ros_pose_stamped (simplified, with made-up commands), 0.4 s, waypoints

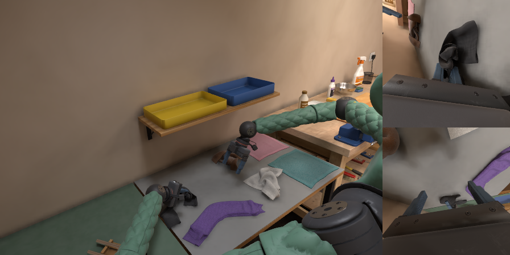R 740 -72 104, 5 50 -87, -100 9 0, 100. L 800 184 29, 20 -82 -54, -13 52 -84, 12. Camera -49 678 856, 75 -50 -43, -57 -82 -6
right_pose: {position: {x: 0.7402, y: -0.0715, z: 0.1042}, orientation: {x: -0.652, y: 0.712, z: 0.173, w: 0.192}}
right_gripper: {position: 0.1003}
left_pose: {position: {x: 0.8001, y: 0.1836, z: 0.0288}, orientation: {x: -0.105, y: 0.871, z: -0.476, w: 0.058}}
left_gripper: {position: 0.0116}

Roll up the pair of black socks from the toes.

right_pose: {position: {x: 0.7404, y: -0.0720, z: 0.1041}, orientation: {x: -0.652, y: 0.713, z: 0.173, w: 0.193}}
left_pose: {position: {x: 0.8024, y: 0.1686, z: 0.0297}, orientation: {x: -0.100, y: 0.868, z: -0.483, w: 0.057}}
left_gripper: {position: 0.0066}
